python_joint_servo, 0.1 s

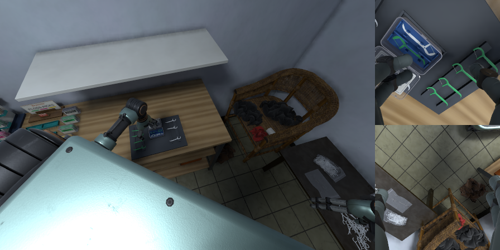R joints -36 92 110 78 -56 -65, 347 -476 194, 0 0 -100, 0 100 0, 126, tips 0 -75 146, 12 74 147, -12 74 147. L joints -4 31 95 30 -89 -6, 396 402 81, 0 0 -100, -99 14 0, 73, tips 0 51 145, 12 -38 140, -12 -40 142. Torso joints 851. Base. Head 24 58. Camera 115 27 819, 48 22 -85, 41 -91 0
right.servo_j([-0.634, 1.607, 1.926, 1.355, -0.970, -1.137])
right.gripper.move(0.126)
right.move_thumb(0.000, -0.075, 0.146)
right.move_index(0.012, 0.074, 0.147)
right.move_middle(-0.012, 0.074, 0.147)
left.servo_j([-0.078, 0.533, 1.655, 0.532, -1.561, -0.102])
left.gripper.move(0.073)
left.move_thumb(0.000, 0.051, 0.145)
left.move_index(0.012, -0.038, 0.140)
left.move_middle(-0.012, -0.040, 0.142)
torso.move(0.851)
base.move(0.000, 0.000, 0.000)
head.move(0.419, 1.012)

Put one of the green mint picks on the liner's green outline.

right.servo_j([-0.632, 1.604, 1.927, 1.353, -0.973, -1.138])
left.servo_j([-0.127, 0.564, 1.676, 0.560, -1.530, -0.364])
left.gripper.move(0.055)
left.move_thumb(0.000, 0.043, 0.142)
left.move_index(0.012, -0.027, 0.131)
left.move_middle(-0.012, -0.028, 0.130)
